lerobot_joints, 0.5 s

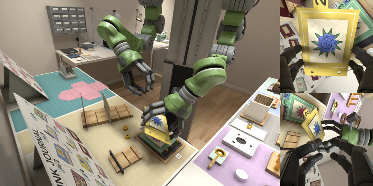R joints -4 -29 76 68 85 -121 -38, 468 4 259, 12 70 -71, -17 72 68, 17, tips 18 -16 147, 18 16 146, -18 16 147, -18 -16 146. L joints -1 -32 77 55 59 -105 -24, 494 80 142, 21 -45 -87, -45 75 -49, 104, tips 19 61 147, 18 -59 147, -18 -60 147, -18 60 146. Torso joints 791. Base. Camera 901 223 518, -76 -42 -49, -51 86 5
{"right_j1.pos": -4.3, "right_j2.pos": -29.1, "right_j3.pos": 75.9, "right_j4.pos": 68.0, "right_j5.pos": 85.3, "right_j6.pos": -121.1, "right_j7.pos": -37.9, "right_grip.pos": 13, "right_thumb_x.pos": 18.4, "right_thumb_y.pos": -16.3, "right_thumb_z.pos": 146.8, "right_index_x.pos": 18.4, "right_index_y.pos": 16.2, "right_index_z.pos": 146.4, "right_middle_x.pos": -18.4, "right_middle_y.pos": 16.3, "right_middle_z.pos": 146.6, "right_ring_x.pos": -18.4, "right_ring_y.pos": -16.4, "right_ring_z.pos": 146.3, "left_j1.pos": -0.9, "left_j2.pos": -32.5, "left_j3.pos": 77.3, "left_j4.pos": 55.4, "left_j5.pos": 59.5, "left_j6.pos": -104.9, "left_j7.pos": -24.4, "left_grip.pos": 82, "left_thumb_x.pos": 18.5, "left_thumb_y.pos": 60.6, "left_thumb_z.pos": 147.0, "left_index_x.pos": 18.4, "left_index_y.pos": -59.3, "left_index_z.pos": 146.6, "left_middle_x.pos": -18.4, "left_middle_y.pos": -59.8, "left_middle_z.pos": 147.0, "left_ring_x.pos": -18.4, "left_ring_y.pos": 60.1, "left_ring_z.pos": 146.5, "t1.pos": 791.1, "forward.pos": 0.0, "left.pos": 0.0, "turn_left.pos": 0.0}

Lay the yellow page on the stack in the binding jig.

{"right_j1.pos": -8.9, "right_j2.pos": -0.5, "right_j3.pos": 57.8, "right_j4.pos": 50.2, "right_j5.pos": 71.7, "right_j6.pos": -129.0, "right_j7.pos": -64.1, "right_grip.pos": 13, "right_thumb_x.pos": 18.4, "right_thumb_y.pos": -17.0, "right_thumb_z.pos": 146.1, "right_index_x.pos": 18.4, "right_index_y.pos": 16.3, "right_index_z.pos": 146.4, "right_middle_x.pos": -18.4, "right_middle_y.pos": 16.4, "right_middle_z.pos": 146.6, "right_ring_x.pos": -18.4, "right_ring_y.pos": -16.5, "right_ring_z.pos": 146.3, "left_j1.pos": -18.6, "left_j2.pos": -35.6, "left_j3.pos": 82.3, "left_j4.pos": 46.1, "left_j5.pos": 37.1, "left_j6.pos": -106.6, "left_j7.pos": 29.1, "left_grip.pos": 71, "left_thumb_x.pos": 18.5, "left_thumb_y.pos": 56.1, "left_thumb_z.pos": 147.6, "left_index_x.pos": 18.4, "left_index_y.pos": -49.9, "left_index_z.pos": 148.2, "left_middle_x.pos": -18.4, "left_middle_y.pos": -52.6, "left_middle_z.pos": 148.5, "left_ring_x.pos": -18.4, "left_ring_y.pos": 49.6, "left_ring_z.pos": 147.6, "t1.pos": 791.0, "forward.pos": 0.1, "left.pos": 0.1, "turn_left.pos": 0.0}
